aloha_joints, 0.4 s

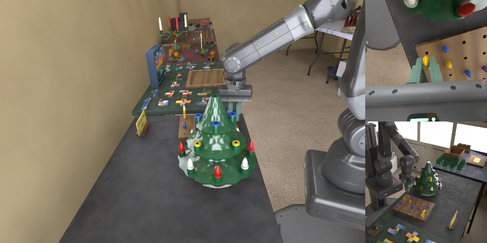R joints -5 19 102 0 59 -96, 439 -29 90, 0 0 -100, 98 19 0, 13. Torso joints 301. Base. Camera 300 649 478, 40 -77 -50, -90 -42 -9
[-0.095, 0.333, 1.788, 0.000, 1.022, -1.667, 0.12, 0.301, 0.000, 0.000, 0.000]

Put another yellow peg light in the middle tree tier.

[-0.211, 0.200, 1.721, -0.002, 1.221, -1.262, 0.00, 0.301, 0.000, 0.000, 0.000]
